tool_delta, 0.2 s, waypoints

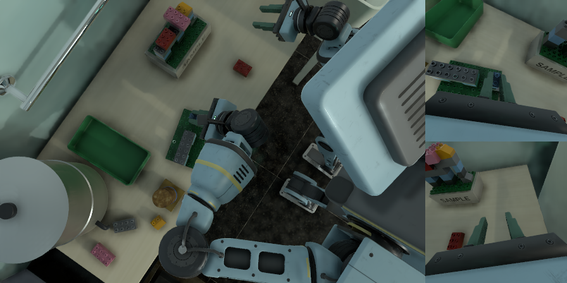R 127 934 439, -74 58 33, 40 0 92, 41. L -57 937 153, -65 72 24, 34 -1 94, 14. Base. Camera 1014, -1 100 9, 100 1 0

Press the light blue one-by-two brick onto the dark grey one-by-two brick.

L497500502500500500486
